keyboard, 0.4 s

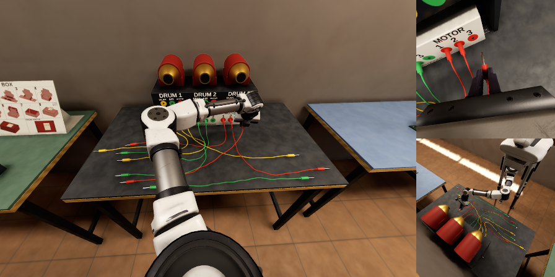R 186 489 617, 6 87 48, 99 0 -12, 12. Base. Head -4 44. Camera 1382, 0 69 72, 100 0 0

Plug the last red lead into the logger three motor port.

> a3 f34 w28 q9 x12
